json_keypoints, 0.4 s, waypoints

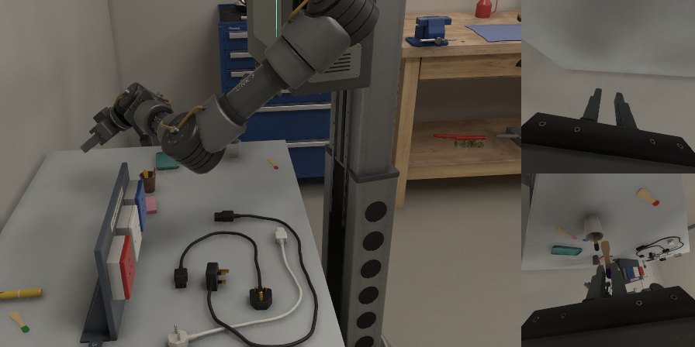R 105 -336 139, 61 53 -58, -66 75 0, 11. L 560 -204 153, 66 -41 -63, 54 84 1, 24. Base. Camera 502 1205 753, -24 -85 -46, -96 29 -2
{"right": {"points": [31.1, -400.1, 209.6, 114.9, -348.1, 139.4, 94.2, -324.4, 139.4]}, "left": {"points": [481.0, -153.7, 228.7, 571.7, -184.8, 153.2, 547.9, -222.2, 153.0]}, "base": [0.0, 0.0, 0.000]}

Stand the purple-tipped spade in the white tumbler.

{"right": {"points": [37.5, -402.6, 201.7, 120.9, -350.0, 131.7, 101.6, -327.8, 131.7]}, "left": {"points": [479.7, -153.7, 229.4, 570.5, -184.8, 154.0, 546.6, -222.2, 153.7]}, "base": [0.2, 0.0, 0.000]}
